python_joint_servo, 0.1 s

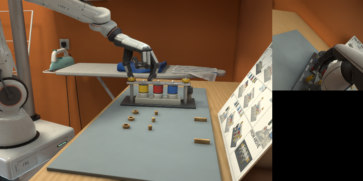R joints -62 -13 123 -59 51 49, 381 384 102, 17 -4 -98, 90 42 13, 48, tips 21 32 177, 34 101 178, 9 101 178, -14 57 93, -30 56 85. Torso joints 368. Base. Camera 872 -500 320, -49 83 -26, 86 50 -1
arm.servo_j([-1.086, -0.219, 2.150, -1.030, 0.885, 0.850])
arm.gripper.move(0.048)
arm.move_thumb(0.021, 0.032, 0.177)
arm.move_index(0.034, 0.101, 0.178)
arm.move_middle(0.009, 0.101, 0.178)
arm.move_ring(-0.014, 0.057, 0.093)
arm.move_little(-0.030, 0.056, 0.085)
torso.move(0.368)
base.move(0.000, 0.000, 0.000)

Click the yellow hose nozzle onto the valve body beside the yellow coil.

arm.servo_j([-1.190, -0.284, 2.142, -1.053, 1.033, 0.823])
arm.gripper.move(0.060)
arm.move_thumb(0.021, 0.025, 0.177)
arm.move_index(0.034, 0.107, 0.178)
arm.move_middle(0.009, 0.107, 0.178)
arm.move_ring(-0.014, 0.057, 0.094)
arm.move_little(-0.030, 0.056, 0.084)
base.move(0.000, 0.000, -0.001)
